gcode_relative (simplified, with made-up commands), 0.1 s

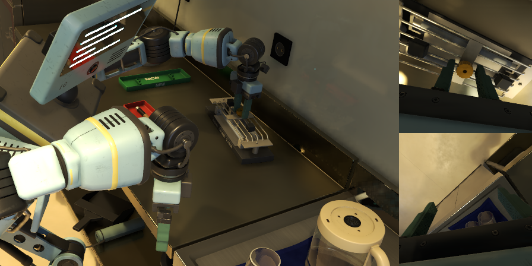R 424 -338 211, 0 0 -100, 0 100 0, 110. L 647 350 89, 0 0 -100, 50 -86 0, 37. Base. Camera 415 -1079 881, 6 85 -53, 99 -1 11

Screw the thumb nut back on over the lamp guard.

T2 G91 G1 X0.0 Y0.0 Z0.0 A0.1 B0.2 C11.9 S37.2
